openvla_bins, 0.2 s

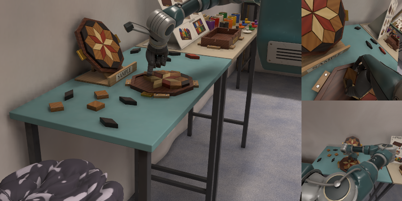R -6 -91 1399, -14 94 31, 3 -31 95, 20, tips 17 22 107, 17 69 108, 7 45 62, -10 43 56, -22 42 51. Base. Camera 479, 1 -92 -39

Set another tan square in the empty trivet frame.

128 128 128 128 128 128 14 128 127 129 128 130 129 128 128 128 128 128 128 128 128 128 128 128 128
